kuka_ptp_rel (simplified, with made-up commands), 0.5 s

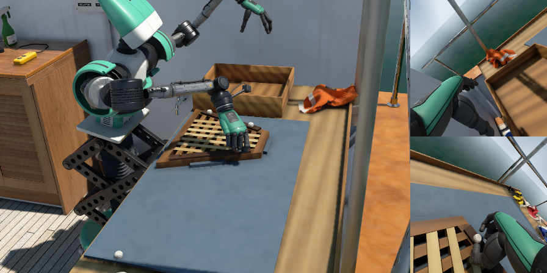R joints 128 43 -116 109 69 -88 110, 563 -202 896, 1 0 -100, 70 -71 0, 17, tips 17 25 107, 17 69 108, 7 43 74, -10 40 66, -21 39 60. L joints 57 82 0 99 83 -99 9, 462 473 1101, 0 0 -100, -100 0 0, 96, tips 15 12 123, 21 -106 124, 4 -106 125, -12 -107 122, -28 -104 102. Torso joints 164. Base. Camera 923 -1483 1677, -31 82 -48, 95 32 -6

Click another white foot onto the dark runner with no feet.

R: PTP_REL {A1 -0.50, A2 -0.02, A3 -0.18, A4 0.03, A5 -0.47, A6 0.29, A7 0.34}
R: GRIP(9.9)
R: SET_thumb({thumb_x 0.1, thumb_y 4.5, thumb_z -0.3})
R: SET_index({index_x 0.3, index_y -5.0, index_z 0.1})
